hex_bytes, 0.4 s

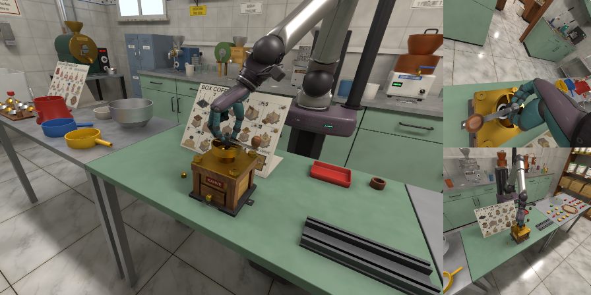R 23 221 518, 4 100 0, -96 4 -29, 20, tips 16 26 124, 24 61 125, 6 62 125, -10 41 58, -21 38 54. Base. Camera 419, 2 45 89, 100 -4 0

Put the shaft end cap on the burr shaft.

800806807800800800A937FF7FD8007FE8588018008507FF8027F185380380082F800800800
